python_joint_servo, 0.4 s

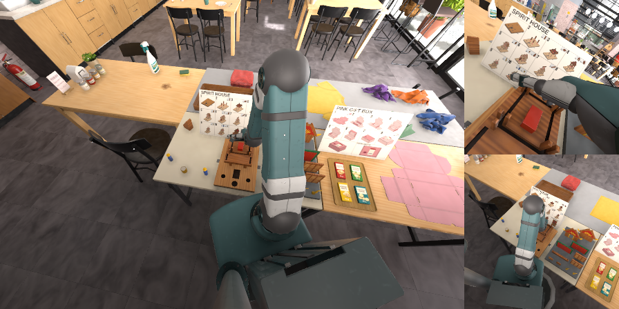R joints 10 32 137 -28 21, 502 -52 139, 11 20 -97, 89 -45 1, 7, tips 95 49 92, 23 70 99, 5 72 105. Torso joints 726. Base. Head -17 58. Camera 6 153 864, 51 -15 -85, -29 -96 0
arm.servo_j([0.176, 0.559, 2.390, -0.496, 0.370])
arm.gripper.move(0.007)
arm.move_thumb(0.095, 0.049, 0.092)
arm.move_index(0.023, 0.070, 0.099)
arm.move_middle(0.005, 0.072, 0.105)
torso.move(0.726)
base.move(0.000, 0.000, 0.000)
head.move(-0.296, 1.012)

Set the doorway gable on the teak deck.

arm.gripper.move(0.049)
arm.move_thumb(0.089, 0.004, 0.102)
